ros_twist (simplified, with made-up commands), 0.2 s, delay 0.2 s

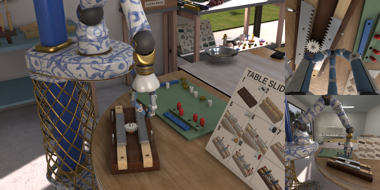R 445 -258 858, 1 1 -100, 90 43 1, 12, tips 0 -13 146, 13 7 146, -12 7 146. Base. Camera 937 -1207 1426, -43 80 -42, 89 45 -4

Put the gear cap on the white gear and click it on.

twist: {linear: {x: -0.043, y: -0.069, z: -0.016}, angular: {x: 0.00, y: 0.00, z: 0.00}}
gripper: {position: 0.000}
thumb: {thumb_x: 0.000, thumb_y: 0.000, thumb_z: 0.000}
index: {index_x: 0.000, index_y: 0.000, index_z: 0.000}
middle: {middle_x: 0.000, middle_y: 0.000, middle_z: 0.000}
cmd_vel: {linear: {x: 0.000, y: 0.000}, angular: {z: 0.00}}
